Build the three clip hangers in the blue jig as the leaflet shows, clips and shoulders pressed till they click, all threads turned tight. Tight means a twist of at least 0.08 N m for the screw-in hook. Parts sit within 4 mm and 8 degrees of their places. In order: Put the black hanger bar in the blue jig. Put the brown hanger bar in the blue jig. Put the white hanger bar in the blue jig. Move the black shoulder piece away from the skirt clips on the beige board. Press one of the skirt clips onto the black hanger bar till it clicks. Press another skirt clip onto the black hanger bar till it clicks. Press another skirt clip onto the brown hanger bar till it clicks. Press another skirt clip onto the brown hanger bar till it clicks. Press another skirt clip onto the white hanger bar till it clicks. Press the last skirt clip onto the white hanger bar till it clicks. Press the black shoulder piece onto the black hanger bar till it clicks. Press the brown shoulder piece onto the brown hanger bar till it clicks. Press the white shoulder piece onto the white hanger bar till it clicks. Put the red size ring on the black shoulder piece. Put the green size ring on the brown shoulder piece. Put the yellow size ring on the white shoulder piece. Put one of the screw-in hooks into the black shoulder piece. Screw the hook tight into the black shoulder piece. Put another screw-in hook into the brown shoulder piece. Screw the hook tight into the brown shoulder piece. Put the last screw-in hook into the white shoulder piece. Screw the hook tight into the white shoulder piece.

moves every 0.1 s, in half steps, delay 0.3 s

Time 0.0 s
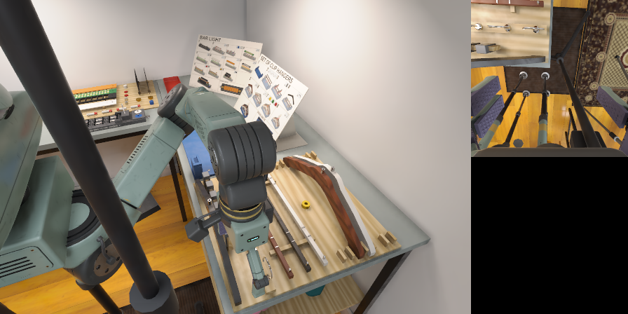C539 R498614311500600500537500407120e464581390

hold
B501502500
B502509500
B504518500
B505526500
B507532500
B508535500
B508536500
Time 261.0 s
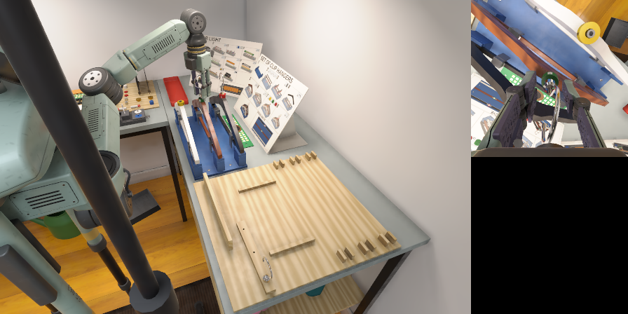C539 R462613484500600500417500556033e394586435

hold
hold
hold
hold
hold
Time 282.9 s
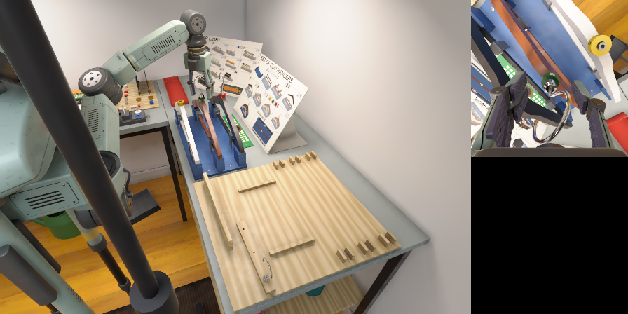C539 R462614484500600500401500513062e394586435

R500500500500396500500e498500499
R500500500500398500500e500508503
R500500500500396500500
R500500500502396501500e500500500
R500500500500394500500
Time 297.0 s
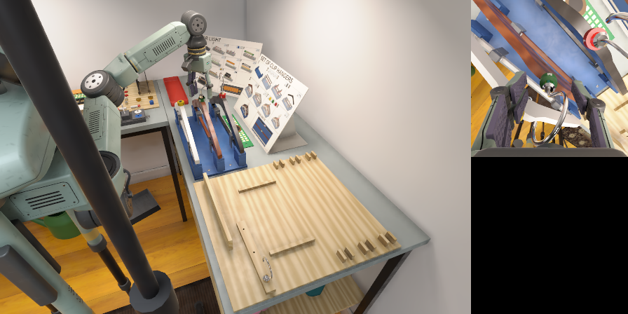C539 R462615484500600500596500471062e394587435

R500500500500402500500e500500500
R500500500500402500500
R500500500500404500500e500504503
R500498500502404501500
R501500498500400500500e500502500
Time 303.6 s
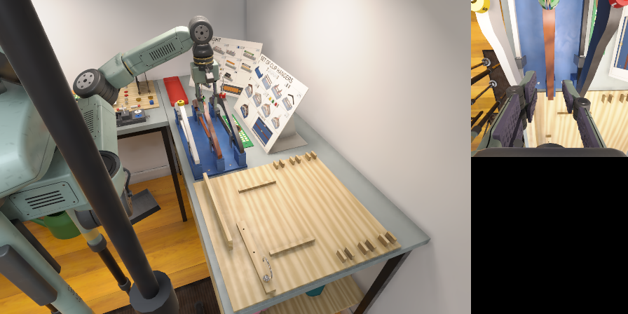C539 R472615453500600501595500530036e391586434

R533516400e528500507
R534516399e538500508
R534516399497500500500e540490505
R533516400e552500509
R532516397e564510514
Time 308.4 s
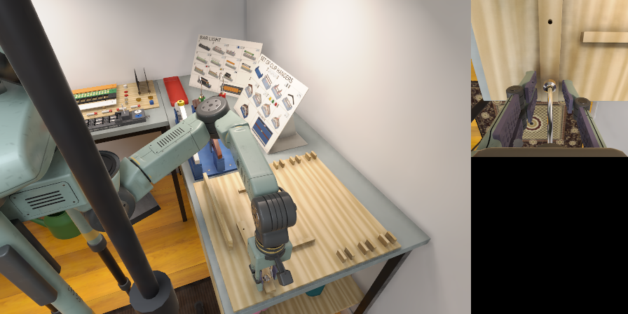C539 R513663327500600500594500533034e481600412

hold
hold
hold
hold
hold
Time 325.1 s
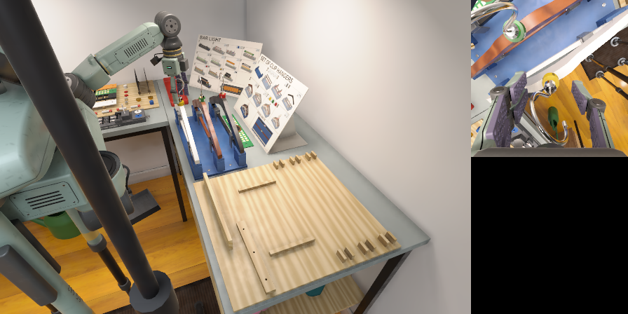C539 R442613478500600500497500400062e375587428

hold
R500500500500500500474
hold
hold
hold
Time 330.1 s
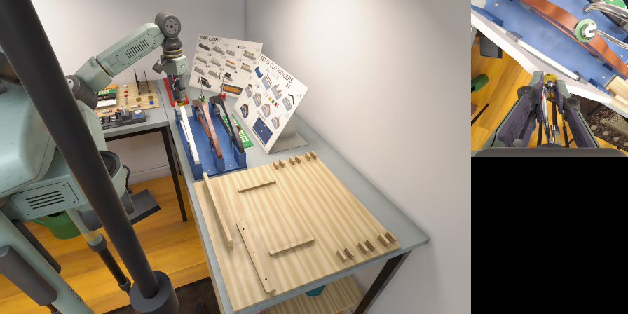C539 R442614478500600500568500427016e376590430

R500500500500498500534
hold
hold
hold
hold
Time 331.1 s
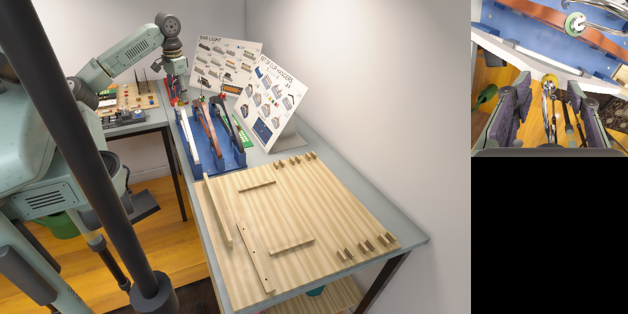C539 R442614478500600500566500425050e376590430

R500500500500420500500
R500500500500404500500
R500500500500398500500
R500500500500398500500e500496497
R499500502500400500500e499506502
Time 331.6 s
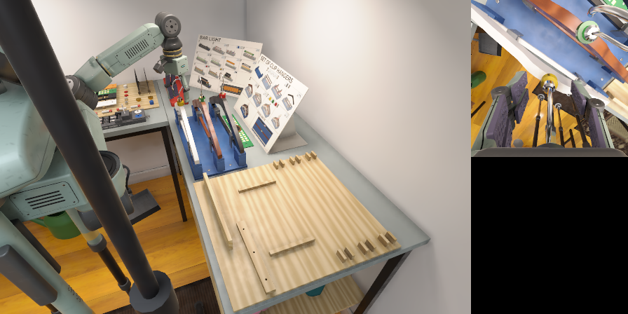C539 R442614477500600500590500457062e375587428

R500500500500398500500e500506503
R500500500500398500500e499502502
R500500500500398500500e499502502
R500500500500400500500e500500500
R500500500500398500500e500502500
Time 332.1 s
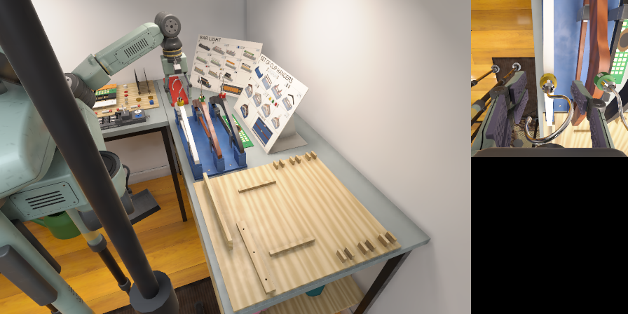C539 R442614477500600499587500550062e375587428

R500500500502398501500e500498500
R500500500500400500500e500500500
R500500500500398500500e502502501
R500500500500398500500e502502501
R500500500499398502474e501494498
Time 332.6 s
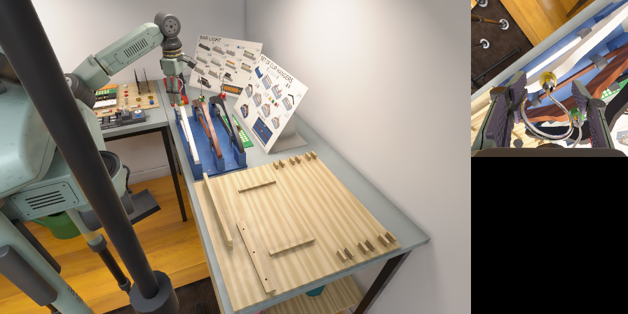C539 R442614478500600500509500600062e375587428

R500500500499398502500e500498500
R500500500500406500500e500504503
R500500500500444500500
R500500500500480500500
R500500500
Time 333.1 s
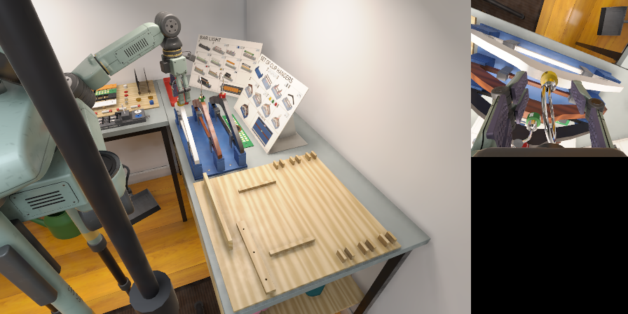C539 R442614478500600499423500564053e375587428

R500500500500500500464
hold
R500500500
hold
hold
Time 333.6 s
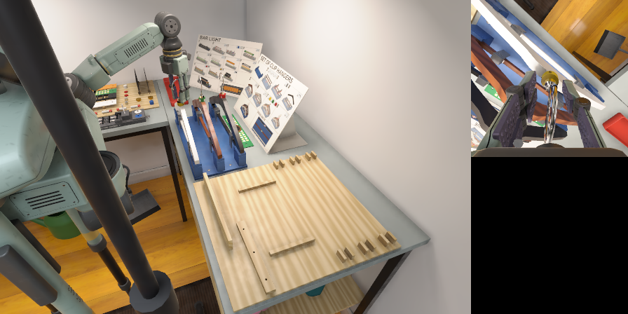C539 R442614478500600499414501550033e375587428

hold
hold
hold
hold
hold
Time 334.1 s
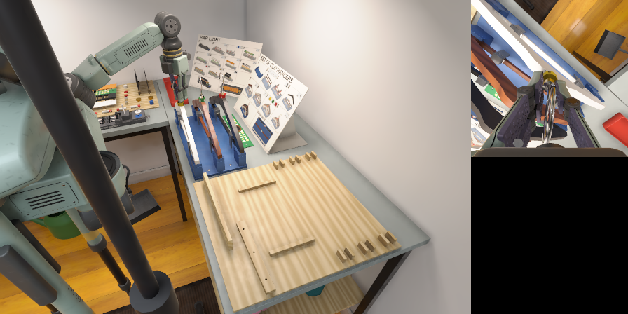C539 R442614478500600499414501551016e375587428

R500500500500508500500
R500500500500542500500
R500500500500580500500e500500500
R500500500500600500500
R500500500501602498500e498494496
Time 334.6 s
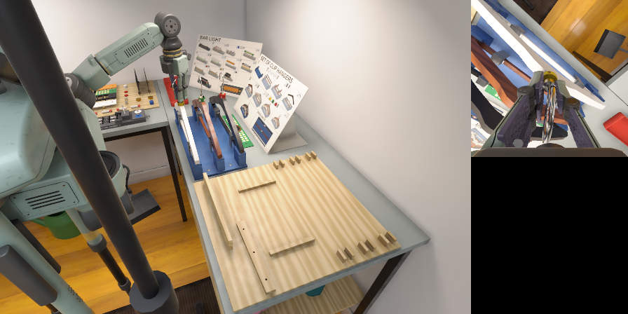C539 R442614478500600499417501556016e376588428

R500500500501600498500
R500500500501602498500e498500499
R500500500500600500500e500492497
R500500500500602500500
R499500502501600498500e498500499
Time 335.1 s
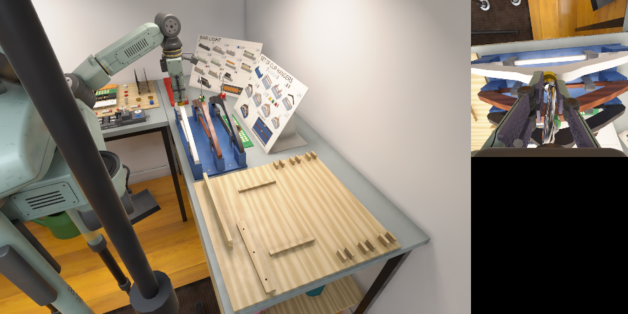C539 R442614478500600499495501600016e375588428

R499500502501602498500e498496496
R499500502501600498500e499502502
R500500503501602498500e498498499
R502502501501602498500
R500502503501602498500e498500499
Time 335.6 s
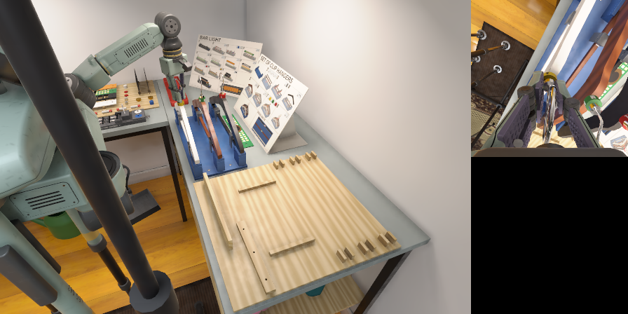C539 R442614477500600499579501561016e375588428

R500500503501600498500e498492496
R500500503501602498500
R500502503501600498500
R499502502500594500500
R499500502500560500500
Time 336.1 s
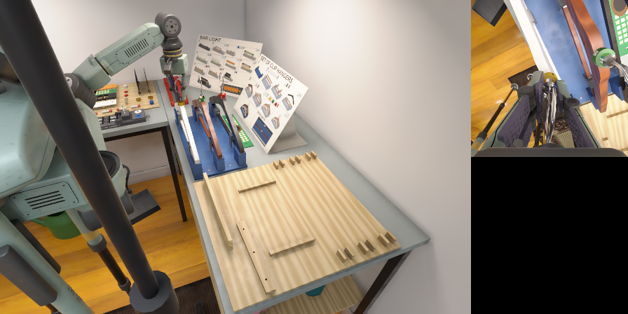C539 R442614477500600499595500470016e375588429

R500500503500520500500
hold
hold
R500500500501498498534
hold
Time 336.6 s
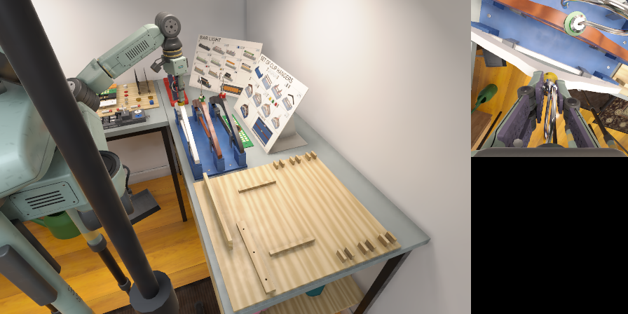C539 R442614477500600499565500424016e376591430

R499500502500500500500
hold
hold
hold
hold
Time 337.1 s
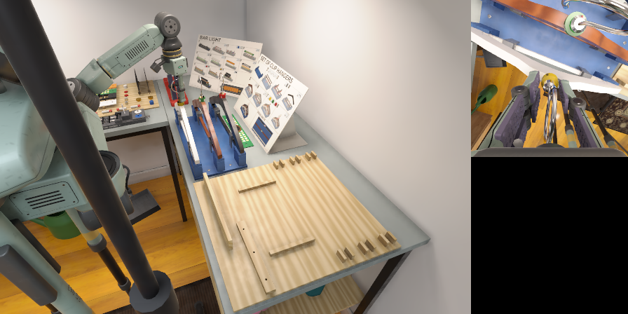C539 R442614478500600499565500424040e376592430

hold
R500500500500492500512
R500500500500456500500
R500500500500418500500e496476486
R500500500500402500500
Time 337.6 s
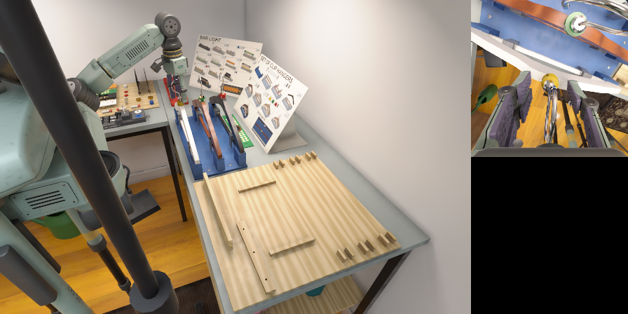C539 R442614478500600500566500425050e376591430

R500500500500396500500e498486493
R500500500500394500500e498498499
R500500500500396500500e500500500
R500500500500396500500e498498499
R500500500500396500500e500498500
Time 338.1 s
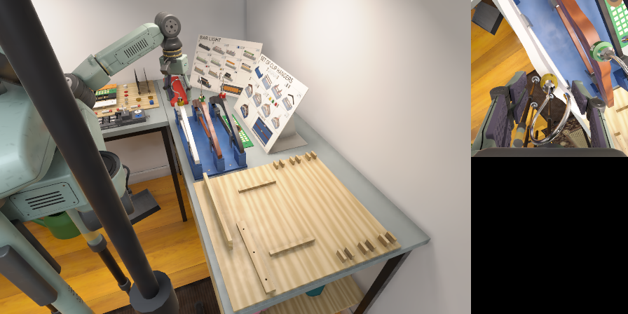C539 R442614478500600499600500506062e375587428

R500500500500398500500e502502501
R500500500500396500500e502502501
R500500500500396500500e500498500
R500500500500398500500e500498500
R500500500500398500500e500500500
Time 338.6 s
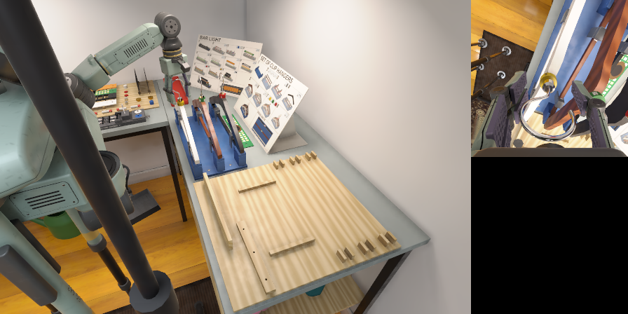C539 R442614478500600500559500581062e375587428

R500500500499396502500e502502501
R500500500499396502500e502502501
R500500500502398501500e500500500
R500500500502396501500e498500499
R500500500500398500500e500500500
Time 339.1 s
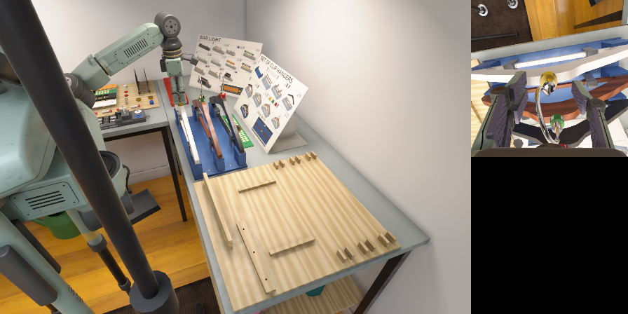C539 R442614478500600499465501594062e375587428

R500500500500398500500e500500500
R500500500500396500500e498498499
R500500500500398500500e500498500
R500500500500396500500e500500500
R500500500500396500500e500500500
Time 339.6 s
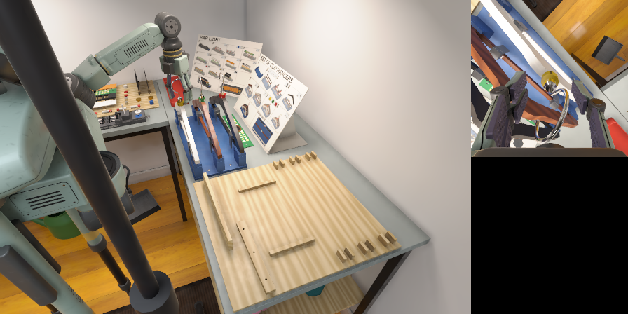C539 R442614478500600500403500524062e375587428

R500500500500398500500e500504503
R500500500500396500500e500504503
R500500500499396502500e502500501
R500500500499398502500e502502501
R500500500500398500500e500500500
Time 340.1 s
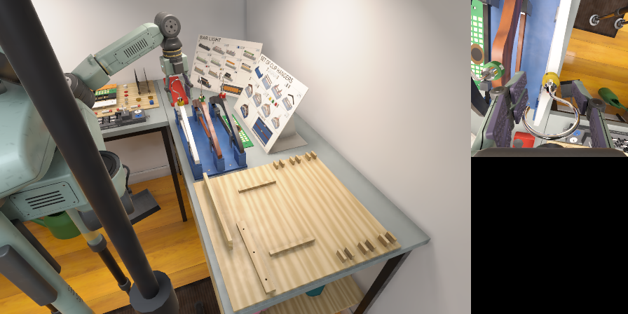C539 R442614478500600500427500432062e375587428

R500500500500396500500e498496496
R500500500500404500500e500498500
R500500500500442500500
R500500500500480500500
hold
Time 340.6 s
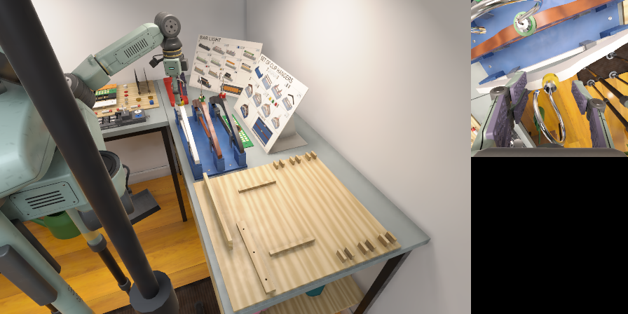C539 R442614478500600499515499401062e375587428

R500500500500500500474
hold
hold
hold
hold
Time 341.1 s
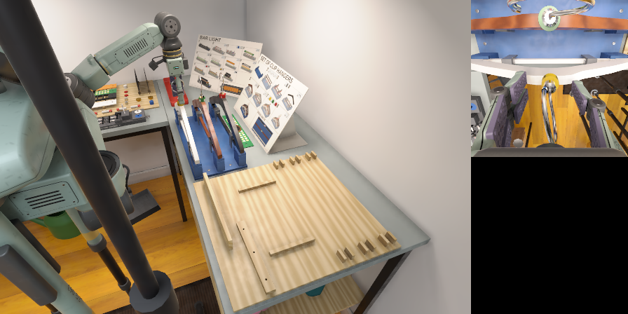C539 R442614478500600500532499405060e375587428

hold
R500500500500500500464
hold
hold
hold
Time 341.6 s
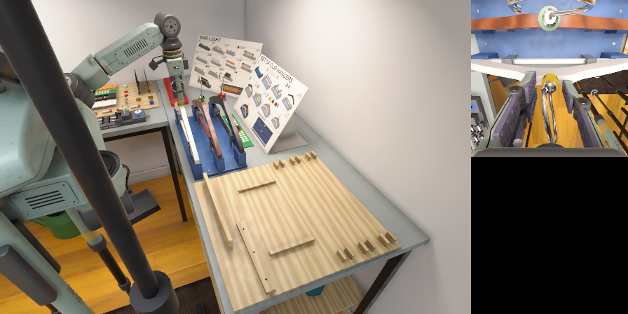C539 R442614478500600500532499405036e375587428

hold
hold
hold
hold
hold
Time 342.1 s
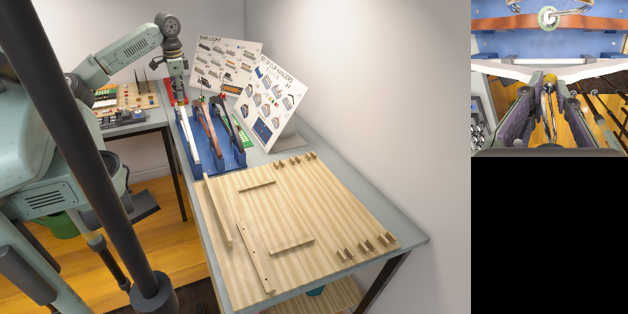C539 R442614477500600499532499405017e375587428

hold
R500500500500506500500
R500500500500544500500
R500500500500584500500e502500501
R499500502500600500500
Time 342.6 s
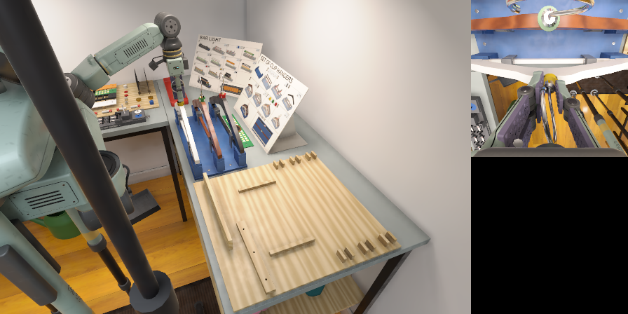C539 R442614477500600499532499405016e375587428

R499500502500602500500e500502500
R500500503500604500500e500498497
R499500502501604498500e498500499
R499502502501602498500e497496497
R499502502501604498500
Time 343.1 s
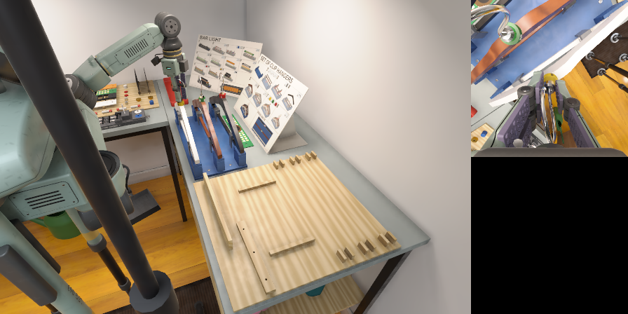C539 R442614477500600499444499417016e376587428

R500500503501606498500e499504502
R500500503501604498500e500496497
R500500503501602498500
R500500503501602498500e498494496
R502502501501604498500
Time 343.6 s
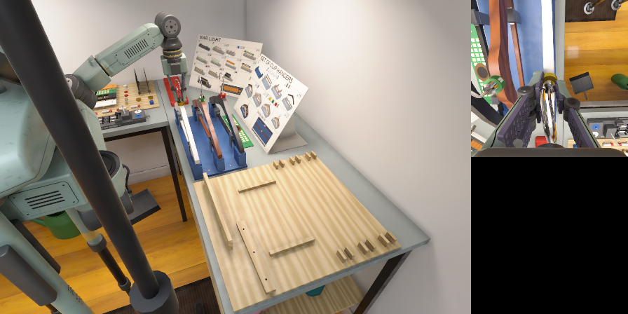C539 R442614477500600499400500501016e375587428

R500500500501602498500e497504500
R499500502500602497500e497496497
R500500500498604499500
R500500500500606500500e500496497
R502500501500604500500
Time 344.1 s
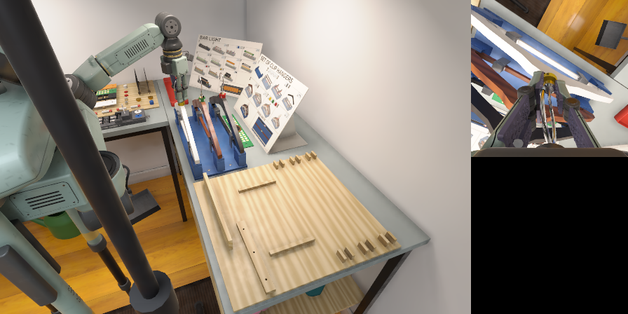C539 R442614478500600500436500577016e375587428

R500500500501604498500e499504502
R500500500501604498500e498492496
R500500500500604500500
R500500500500604500500e500500500
R500500500500604500500e500494497
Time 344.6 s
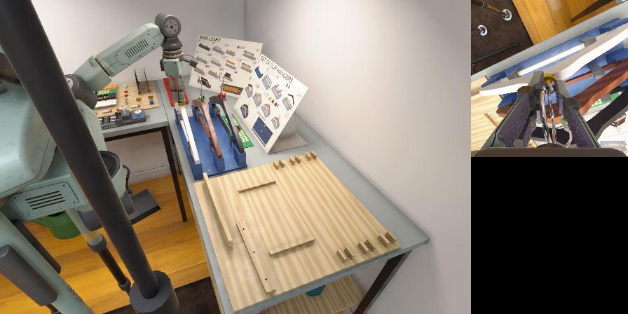C539 R442614478500600499529501596016e375587428

R500500500501604498500e497502500
R500500500501602498500e498498499
R501500498500604500500
R500500500500602500500e500502500
R500500500500604500500e500496497
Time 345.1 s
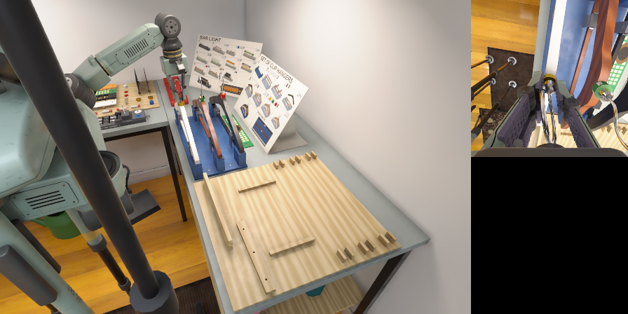C539 R442614478500600499596500529016e375587428

R500500500501604498500
R500500500500596500500
R500500500500560500500
R500500500498520499500
hold
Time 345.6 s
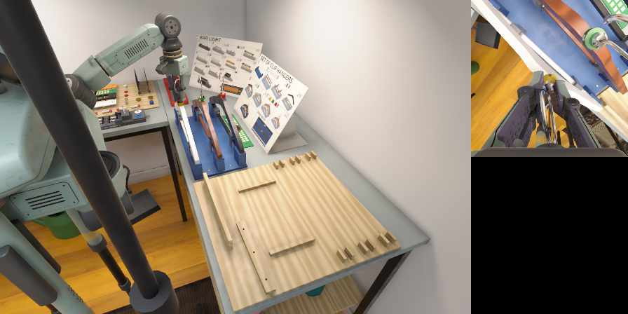C539 R442614478500600500577500437016e376590429

R500500500500500500500
hold
R500500500500500500534
hold
hold
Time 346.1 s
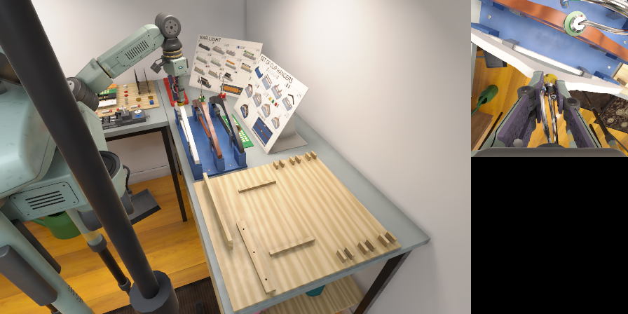C539 R442614478500600500565500424016e376591430

hold
hold
hold
hold
hold
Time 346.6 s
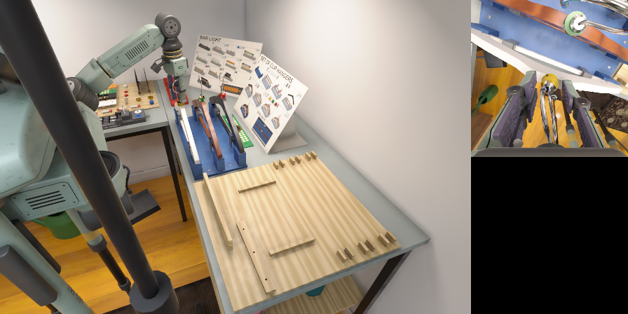C539 R442614478500600500565500424044e376591430

R500500500500492500512
R500500500500454500500e496484492
R500500500500416500500
R500500500500400500500
R500500500500394500500e498494496
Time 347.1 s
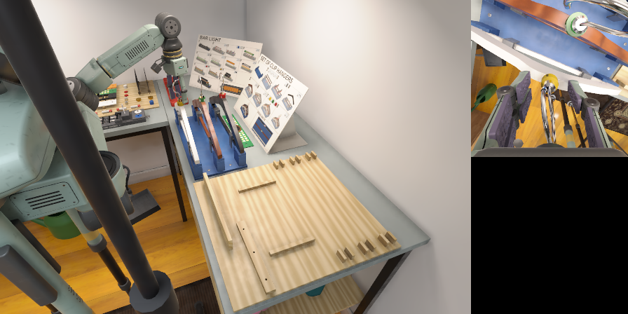C539 R442614478500600500576500435058e375589429

R502500501500394500500
R502500501500394500500e500502500
R499500502500392500500e500508503
R500500500500394500500e500506503
R500500500500394500500e500500500
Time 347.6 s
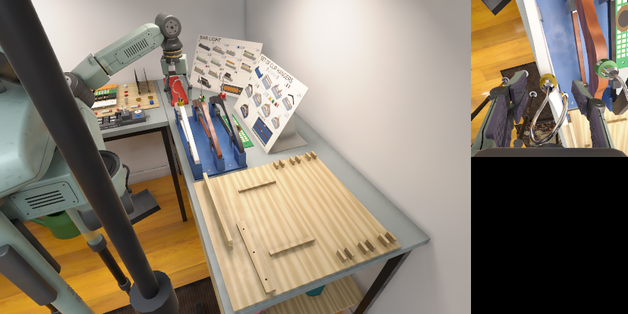C539 R442614478500600499596500528062e375586428

R500500500500396500500e498498499
R500500500500394500500e500498500
R500500500500392500500e499504502
R500500500499394502500e502504501
R500500500499394502500e501496498
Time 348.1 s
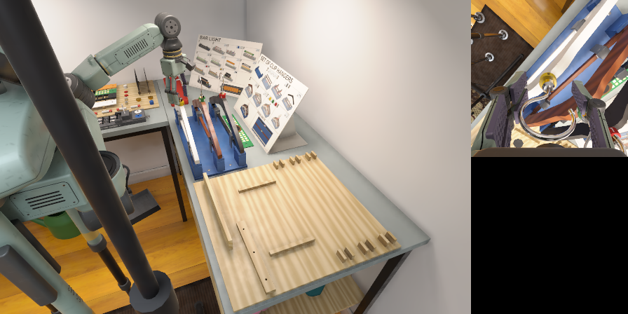C539 R442614478500600499528500596062e375587428

R500500500502396501500e498498499
R498500499502394501474e498500499
R500500500500392500500e500502500
R500500500500400500500e500504503
R500500500500440500500
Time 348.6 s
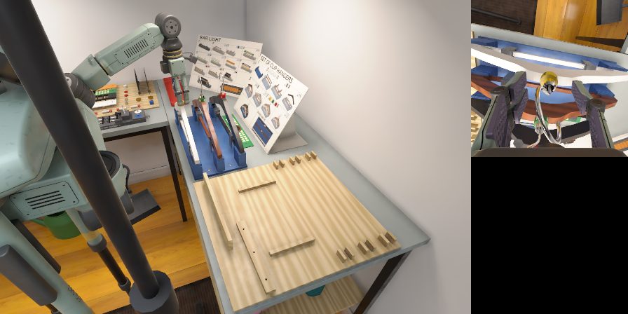C539 R442614478500600500434500575061e375587428

hold
hold
R500500500500500500464
hold
hold
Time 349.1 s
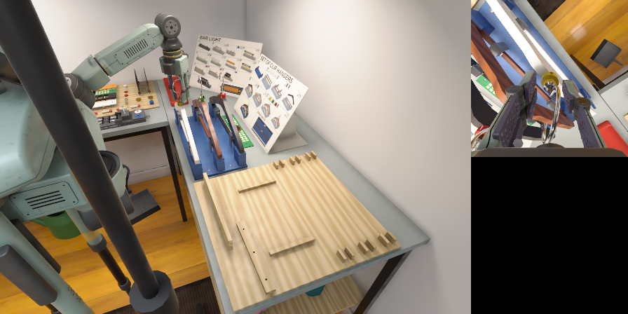C539 R442614478500600500407500536036e375587428

hold
hold
hold
hold
hold
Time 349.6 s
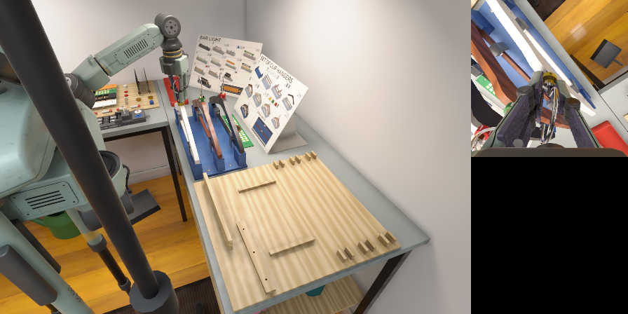C539 R442614478500600500407500536016e375587428

hold
hold
R500500500500508500500
R500500500500546500500e502500501
R500500500500584500500e502500501
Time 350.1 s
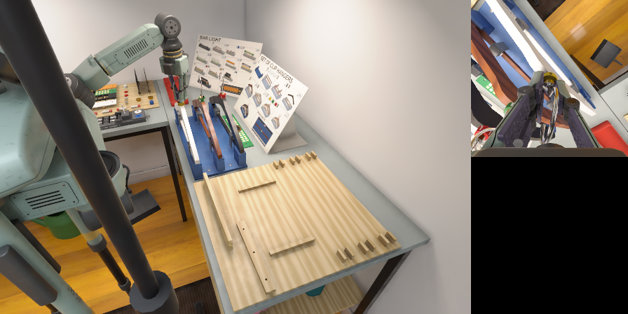C539 R442614478500600500407500536015e375587428

R500500500500602500500e500504503
R500500500500604500500e500500500
R500500500500608500500e500502500
R500500500500606500500e500498497
R500500500500606500500e500496497
